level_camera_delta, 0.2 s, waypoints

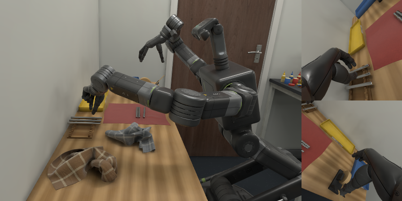R 18 207 1311, -2 98 17, -100 0 -8, 96, tips 15 -12 123, 21 106 124, 4 106 125, -13 107 122, -28 104 102. L -217 364 940, -26 95 14, 30 22 -93, 15, tips 15 -32 125, 24 -62 125, 6 -62 125, -10 -40 66, -21 -39 60. Base. Camera 1231, 2 32 95, 100 -6 0

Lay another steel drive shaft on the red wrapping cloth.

R500500500 L484507479501516501499t500500500i500500500m500500500r500500500l500500500 B500500500
